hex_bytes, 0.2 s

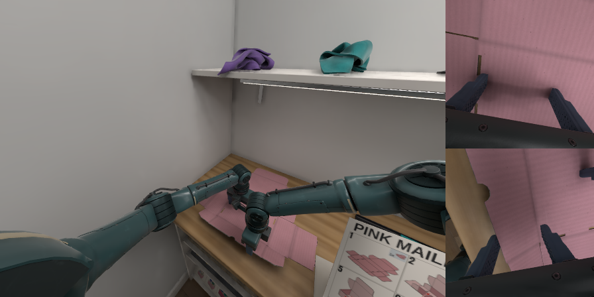R 110 550 286, 6 100 8, 54 -10 83, 63. L 81 575 451, 6 100 8, 81 0 -59, 95. Base. Head 19 31. Camera 591, 0 51 86, 100 0 0

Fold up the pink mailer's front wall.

7988D77327C37F4801910800800800800800800230800800800800800
